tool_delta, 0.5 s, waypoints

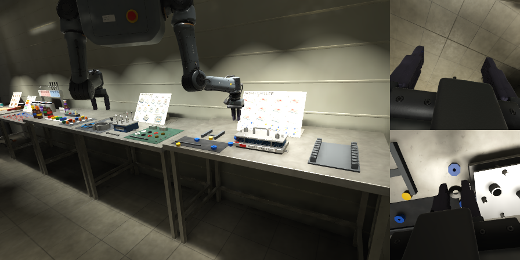R 233 360 1318, 6 99 9, 83 0 -56, 21. L -634 245 1402, 0 100 0, 94 0 -33, 94. Base. Camera 505, -2 30 95, 100 8 0

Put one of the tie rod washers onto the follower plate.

R499595501499487500479 L500500500 B500500500
